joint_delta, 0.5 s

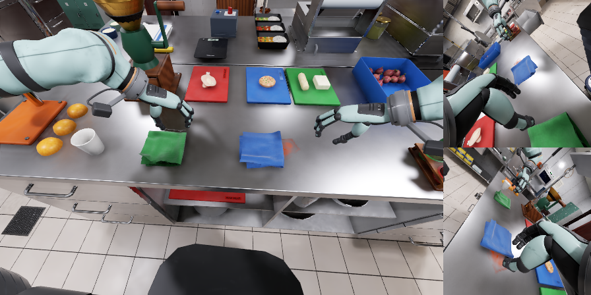R joints 86 97 -79 122 -61 44 126, 435 -216 999, 6 16 -98, 36 92 17, 30, tips 13 18 105, 17 61 105, 3 61 106. L joints 87 82 -70 120 128 -60 -4, 439 163 1002, 0 0 -100, -29 96 0, 50, tips 13 -8 104, 18 -70 105, 3 -70 105. Torso joints 213. Base. Head 6 46. Camera 156 11 1324, 57 7 -82, 10 -100 -1

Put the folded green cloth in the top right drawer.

R498501500498504500494500t500500500m500500500 L502497499499498499504501t500500500i500500500m500499500 B499538515 E501500
